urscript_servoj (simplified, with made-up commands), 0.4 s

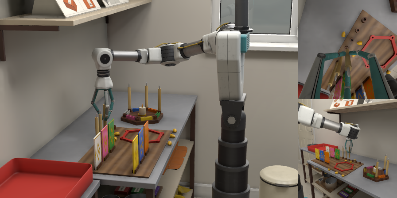R joints 70 28 -66 72 -113 95 34, 620 -107 118, 0 0 -100, -100 -9 0, 11, tips 0 -12 199, 11 5 200, -10 6 200. Torso joints 361. Base. Camera -195 1854 793, 28 -92 -27, -96 -29 -1
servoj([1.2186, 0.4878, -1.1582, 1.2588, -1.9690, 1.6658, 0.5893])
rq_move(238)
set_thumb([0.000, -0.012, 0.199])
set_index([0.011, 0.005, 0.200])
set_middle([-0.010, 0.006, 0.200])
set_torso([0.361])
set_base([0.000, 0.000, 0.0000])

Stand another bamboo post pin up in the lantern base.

servoj([1.1935, 0.7518, -1.1135, 1.4931, -1.8861, 1.7070, 0.5610])
rq_move(255)
set_thumb([0.000, -0.003, 0.197])
set_index([0.004, 0.000, 0.197])
set_middle([-0.002, -0.001, 0.196])
set_base([0.000, 0.000, 0.0001])
